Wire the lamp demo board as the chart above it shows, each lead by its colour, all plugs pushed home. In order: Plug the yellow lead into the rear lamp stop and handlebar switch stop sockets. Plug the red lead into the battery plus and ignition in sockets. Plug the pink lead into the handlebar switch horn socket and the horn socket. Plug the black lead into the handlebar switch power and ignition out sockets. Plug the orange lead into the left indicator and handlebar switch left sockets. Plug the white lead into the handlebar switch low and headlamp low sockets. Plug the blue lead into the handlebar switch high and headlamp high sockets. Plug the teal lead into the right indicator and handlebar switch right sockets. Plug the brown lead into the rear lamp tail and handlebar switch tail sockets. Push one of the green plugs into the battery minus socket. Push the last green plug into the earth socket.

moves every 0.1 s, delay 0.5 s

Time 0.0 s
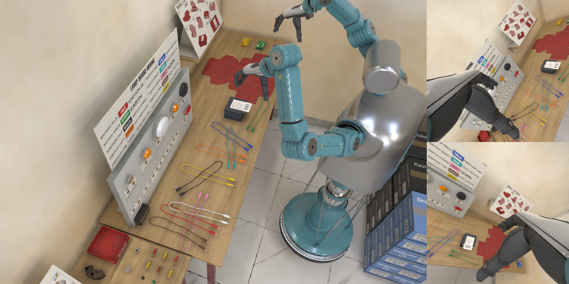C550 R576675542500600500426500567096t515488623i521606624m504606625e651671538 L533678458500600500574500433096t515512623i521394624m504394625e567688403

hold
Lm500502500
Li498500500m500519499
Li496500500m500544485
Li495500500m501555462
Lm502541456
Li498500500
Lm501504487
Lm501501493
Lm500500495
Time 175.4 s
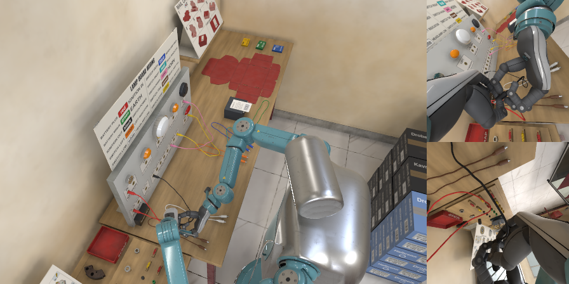C550 R464780377402496481511571430003t518533607i519558608m507543574e533741465 L462783378500600500519500402000t519464606i519444607m507455563e488755289

Rt502519490i504481488m500500497
Rm500500497
Rt502518489i504481487m500500497
Rm500500497
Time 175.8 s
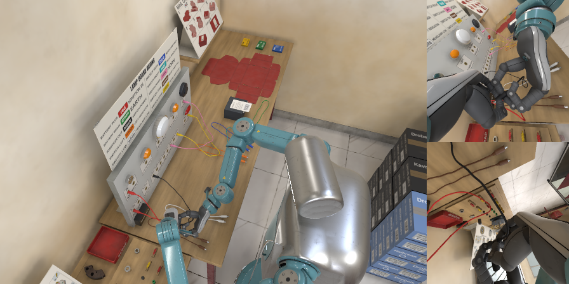C550 R464780377402496481511571430001t518534606i518556608m507543572e533741465 L462783378500600500519500402000t519464606i519444607m507455563e488755289

hold
Rm500500497 Lt500493497i501507496
Lt500500499i500501500
Lt500501500i500499500
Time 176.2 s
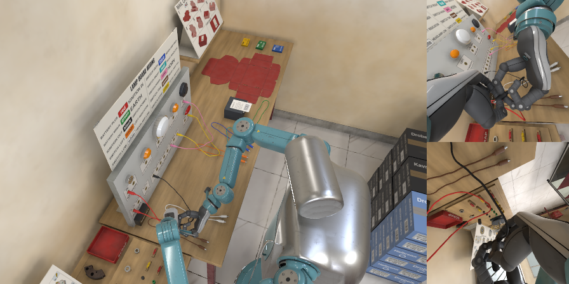C550 R464780377402496481511571430000t518535606i519556609m507543568e533741465 L462783378499600500519500402000t519464606i519444607m507455563e488755289

Ri504481486m500501498 Lt500502500i500499500
Lt500502501i500498500
Lt500503500i500498500
Lt500507502i499492500m500501504
Lt499506501m500502507
Lt499503499i499495500m500502508
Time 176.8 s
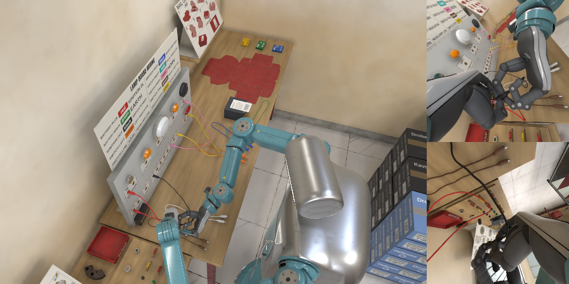C550 R464780377402496481511571430000t518535606i519556609m507544564e533741465 L462783378499600500519500402003t518466606i519442607m507455563e488755289

L500499500m500500506
Lt500499499m500499504
Lm500499503
L500493500
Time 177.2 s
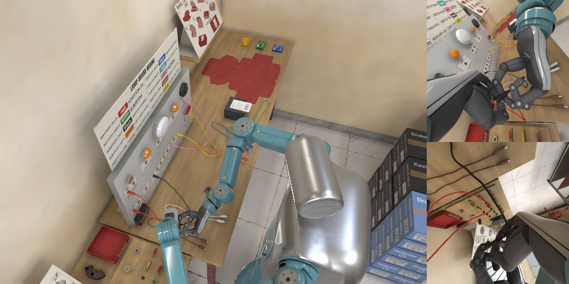C550 R464780377402496481511571430001t518535606i519556609m507544563e533741465 L462783378500600500519500402011t518472608i518436607m507457566e488755289

L500482500
L495473497500496500500
L487468492500489500500
R497499506500501500500 L477475486500480500500
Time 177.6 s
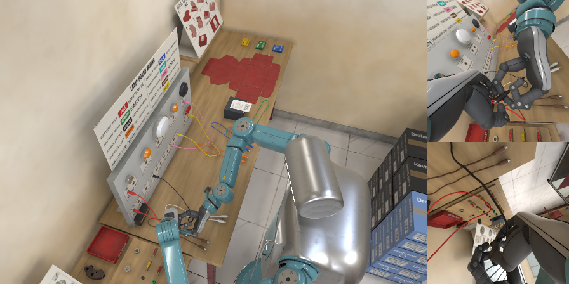C550 R464780377402496481511571430001t518535606i519556609m507544563e533741465 L462782378500600500519500402012t518472606i518434607m507456573e488755289

R491496517500505499500 L467491480500471499500
R485493530500509499500e504487510 L465502478500467499500
R481491540500513498500 L469504480499469500500
R477490546500515497500 L479503487499478501500
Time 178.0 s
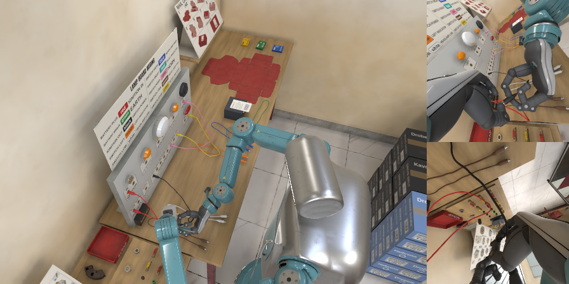C550 R464780377402496481511571430001t518535606i519556609m507544563e533741465 L459772376499600500526501404012t518472606i518434607m507456574e486750289

R473489549500516497500 L490502494500490501500
R466490545500517498500
R457493537500517498500
R453496528500515498500 L500500500500500500500
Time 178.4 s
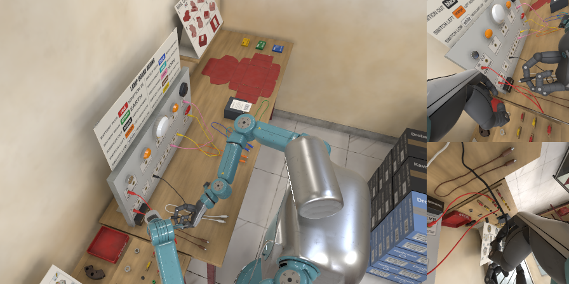C550 R458777389400497493503571429001t518535606i519556609m507544563e535736469 L446771367501600500565499424012t518472606i518434607m507456574e486748286

R454498521500512498500
R461500514499508498500
R471500509
R482500506
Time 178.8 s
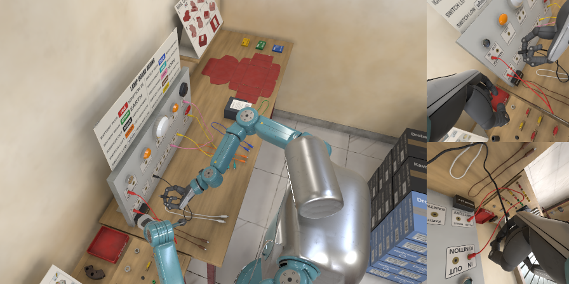C550 R443773409402501517488570430001t518535606i519556609m507544563e534731469 L443771366500600500572500431012t518472606i518434607m507456574e486748286

hold
R499500500
hold
hold
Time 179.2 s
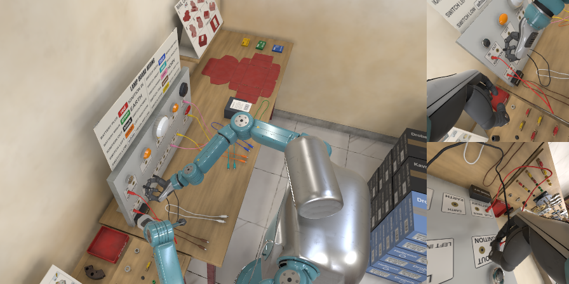C550 R426773417405503530481570431001t518535606i519556609m507544563e528729460 L443771366500600500572500431012t518472606i518434607m507456574e486748286

hold
hold
R500501499
hold
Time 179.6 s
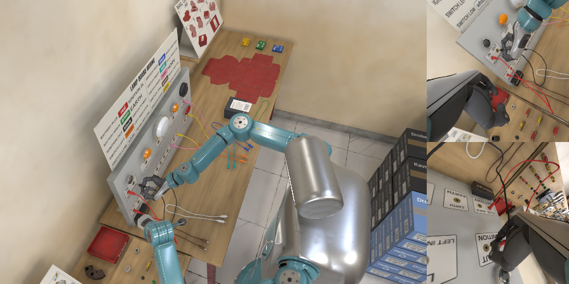C550 R424773417404503529481570431001t518535606i519556609m507544563e527729459 L443771366500600500572500431012t518472606i518434607m507456574e486748286

hold
Rt502518490i505481485m500501500
hold
hold
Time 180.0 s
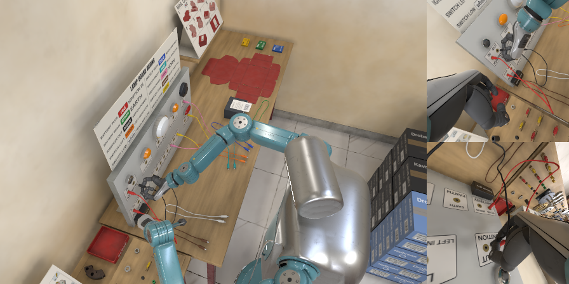C550 R424773417404503529482570431001t518535606i519556609m507544563e527729459 L443771366500600500572500431012t518472606i518434607m507456574e486748286

hold
hold
hold
R496500502500501498500
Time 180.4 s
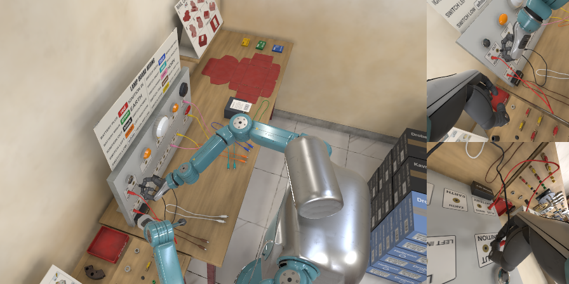C550 R424773417404503529481570431001t518535606i518556609m507545563e527729459 L443771366500600500572500431012t518472606i518434607m507456574e486748286

R493499503499501497500
R493498503499501497500
R494499504
R495499502
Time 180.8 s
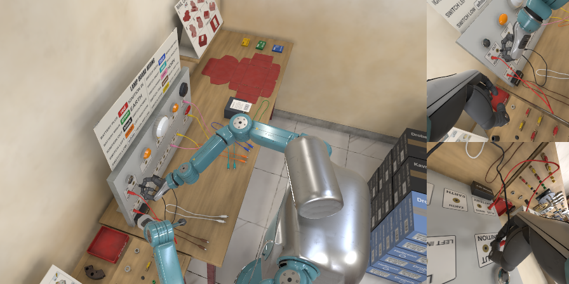C550 R424773417404503529482570431001t518535606i518556609m507545563e527729459 L443771366500600500572500431012t518472606i518434607m507456574e486748286

R496500502
R496501502
R496501502
R495500503
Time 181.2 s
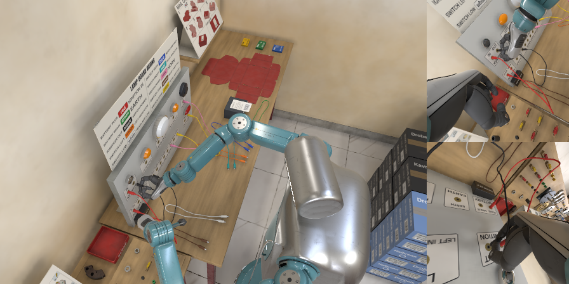C550 R421773418405507531483570431001t518535606i518556609m507545563e526726457 L443771366500600500572500431012t518472606i518434607m507456574e486748286

R494500503
R493500504
R493500505
R492500505
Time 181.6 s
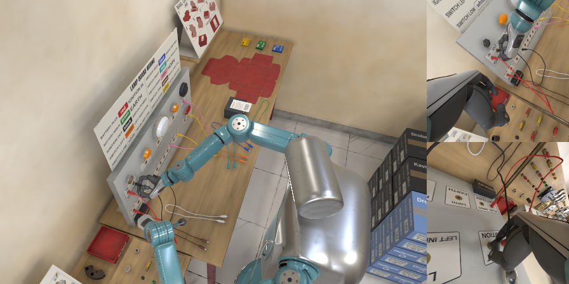C550 R420773419405507531483570431001t518535606i518556609m507545563e525726456 L443771366500600500572500431012t518472606i518434607m507456574e486748286

R491500506500501500500
R490500506
R491501506
R493501506t502519488i504482488
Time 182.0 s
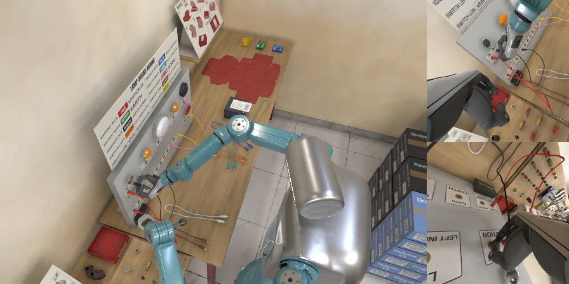C550 R419773419405507530483570431002t518534606i519556608m507545563e525726455 L444771366500600500572500431012t518472606i518434607m507456574e486748286

hold
hold
R496501504
R499500502
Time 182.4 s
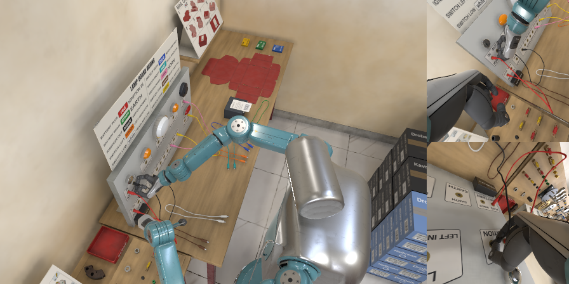C550 R418773419405508531483570431002t518534606i519556607m507545563e524726453 L444771366500600500572500431012t518472606i518434607m507456574e486748286

R500500501
R500500500
R500500500
hold
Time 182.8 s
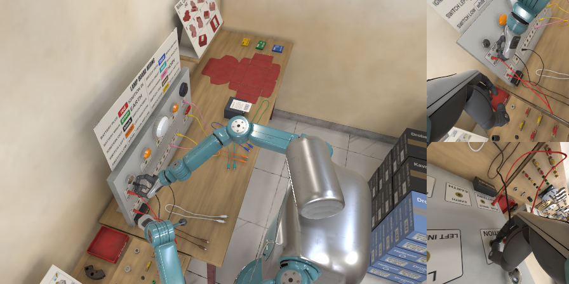C550 R418773419405508531483570431002t518534606i519556608m507545563e524726453 L444771366500600500572500431012t518472606i518434607m507456574e486748286

hold
R501500500t502517490i504483489 L500502498498503500500
Rt501508496i502492496 L500504497495506501500
Rt500499500i500500499 L500505497490512503500
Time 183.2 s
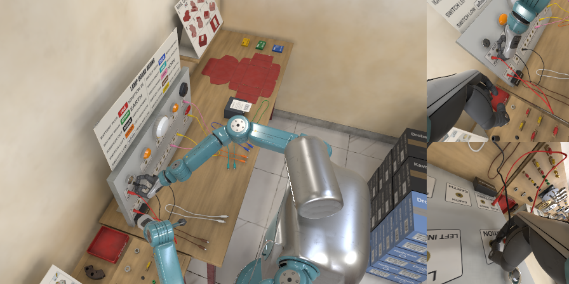C550 R418773419405507531483570431001t518534606i519556608m507545563e524726454 L443771366500600500572500431012t518472606i518434607m507456574e486748286

R503499498i500501500 L501505497486518504500
R512494491t500498500i499502500 L501505496484523506500
R522489482t500497500i500502499e505490509 L501506496483527509500
R533482476t500496500i499505499m500500501 L502506495483529511500
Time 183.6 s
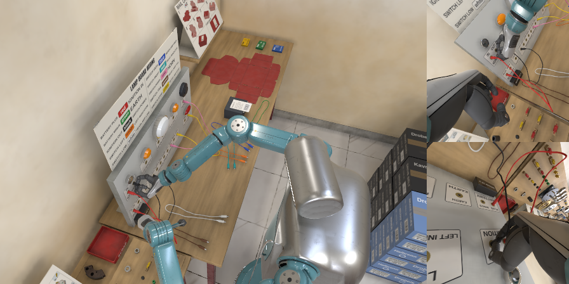C550 R418773419405507531483570431001t518534606i519556608m507545563e525726454 L443772365499600497569498428012t518472606i518434607m507456574e486748286

R539477476500501500500t500494501i499508500m500499505 L502507494483529512500
R541476483499504499500t499497500m500498507 L502508494484530514500e500494493
R541479494498509498500m500498508 L501508494486531515500
R540487509497515497500m499500506 L501508493488532516500
